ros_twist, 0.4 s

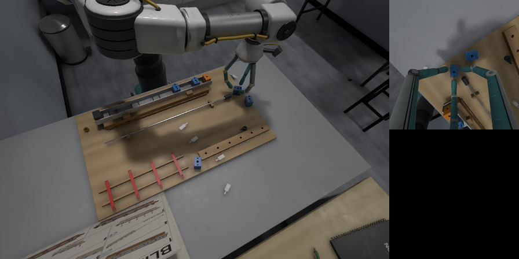R 444 231 50, 0 -1 -100, 46 -89 1, 35, tips 0 -24 199, 21 13 199, -20 12 200. Base. Camera 819 -148 607, -43 23 -87, 43 90 3

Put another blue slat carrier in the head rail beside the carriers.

twist: {linear: {x: -0.001, y: -0.002, z: -0.002}, angular: {x: 0.00, y: 0.00, z: 0.00}}
gripper: {position: 0.035}
thumb: {thumb_x: 0.000, thumb_y: 0.000, thumb_z: 0.000}
index: {index_x: 0.000, index_y: 0.000, index_z: 0.000}
middle: {middle_x: 0.000, middle_y: 0.000, middle_z: 0.000}
cmd_vel: {linear: {x: 0.000, y: 0.000}, angular: {z: 0.000}}
